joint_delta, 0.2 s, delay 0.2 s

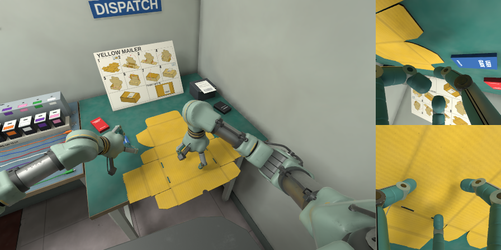R joints 44 26 -44 99 104 -143 94, 503 -182 841, 5 -1 -100, 99 16 5, 74, tips 0 -45 147, 39 23 146, -39 23 146. L joints 61 31 -78 93 59 -58 11, 629 64 866, 55 -39 -73, -13 83 -54, 10, tips 0 0 147, 17 -9 108, -17 -9 108. Torso joints 392. Base. Head -18 44. Camera 105 -25 1431, 68 -22 -69, -31 -95 0

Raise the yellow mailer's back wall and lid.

R492498473464465561462501t500500500i500500500m500500500 L511488502327630731228501t500500500i500500500m500500500 T499 B500500500
